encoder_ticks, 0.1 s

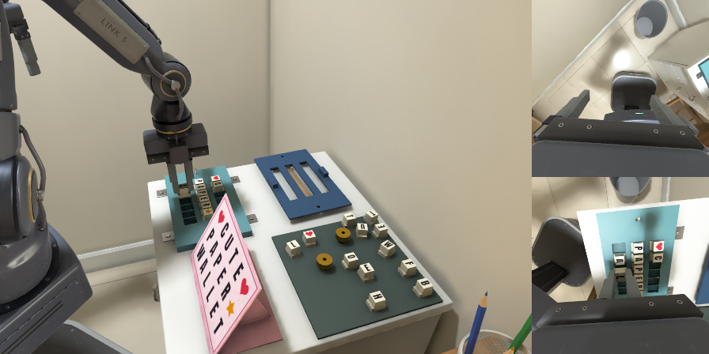R joints -47 41 -65 122 28 38 103, 371 -240 775, -1 0 -100, 70 -71 -1, 17. L joints -28 7 -9 107 -19 73 26, 368 168 958, 0 0 -100, 0 -100 0, 110. Torso joints 399. Base. Camera -94 -667 1226, 72 37 -58, 46 -89 -1
1511,2514,1303,3432,2366,2483,3216,17,1724,2131,1941,3268,1837,2882,2340,110,399,0,0,2048

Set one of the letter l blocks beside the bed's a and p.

1526,2524,1319,3434,2377,2464,3210,13,1724,2131,1941,3268,1837,2882,2340,110,399,0,0,2048
